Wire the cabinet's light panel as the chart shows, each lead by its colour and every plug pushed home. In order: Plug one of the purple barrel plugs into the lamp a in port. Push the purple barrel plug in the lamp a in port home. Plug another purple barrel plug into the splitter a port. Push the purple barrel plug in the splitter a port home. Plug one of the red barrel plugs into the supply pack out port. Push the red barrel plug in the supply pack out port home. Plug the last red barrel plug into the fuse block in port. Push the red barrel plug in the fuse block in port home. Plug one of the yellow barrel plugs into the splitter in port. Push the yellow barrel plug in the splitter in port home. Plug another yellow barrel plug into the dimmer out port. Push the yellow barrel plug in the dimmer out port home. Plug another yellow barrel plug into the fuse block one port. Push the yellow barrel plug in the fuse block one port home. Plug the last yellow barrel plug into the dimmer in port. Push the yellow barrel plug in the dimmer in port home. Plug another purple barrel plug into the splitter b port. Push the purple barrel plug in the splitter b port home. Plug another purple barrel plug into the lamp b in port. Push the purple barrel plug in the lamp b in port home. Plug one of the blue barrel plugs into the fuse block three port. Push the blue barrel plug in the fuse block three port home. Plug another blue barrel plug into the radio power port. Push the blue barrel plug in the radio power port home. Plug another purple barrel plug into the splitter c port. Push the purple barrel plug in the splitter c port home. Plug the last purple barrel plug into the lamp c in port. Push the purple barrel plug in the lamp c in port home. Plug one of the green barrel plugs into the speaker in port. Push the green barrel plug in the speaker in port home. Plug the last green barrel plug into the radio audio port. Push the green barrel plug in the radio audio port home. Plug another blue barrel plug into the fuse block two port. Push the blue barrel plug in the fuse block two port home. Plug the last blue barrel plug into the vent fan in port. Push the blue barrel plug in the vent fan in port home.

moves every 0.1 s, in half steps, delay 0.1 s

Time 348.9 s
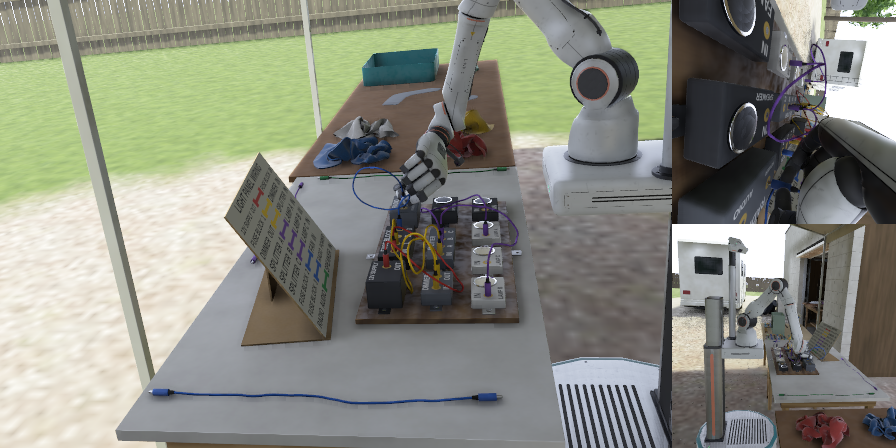C521 R525652674419554479525500403000t525553654i526580656m509562591r486559581l469558573e597519691

R500508503
R500510503
R500514503
R500516503
R500514503
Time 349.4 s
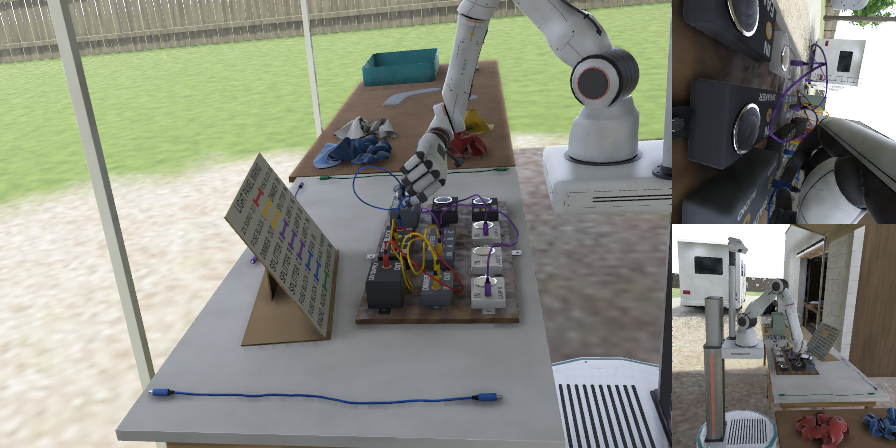C521 R525653674419554479525499403000t524553653i526580656m509564589r486561579l469559572e596520692

hold
hold
hold
R501504502
R502502499r500501500
Rt502510495i502489494m500499504r500499502l501499502
